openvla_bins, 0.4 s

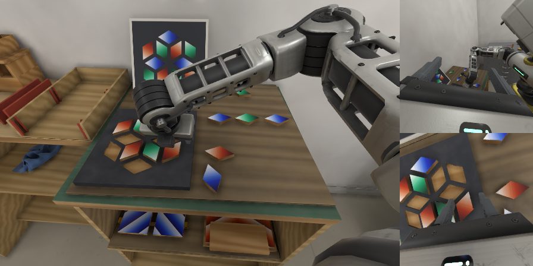R -65 14 508, 5 31 95, 99 8 -7, 57. L -319 -169 73, 92 -22 34, 34 86 -38, 110. Base. Head -25 43. Camera 430, 0 -73 -68

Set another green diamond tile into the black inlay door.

182 95 148 149 176 162 132 128 128 128 128 128 128 255 128 128 128 128 128
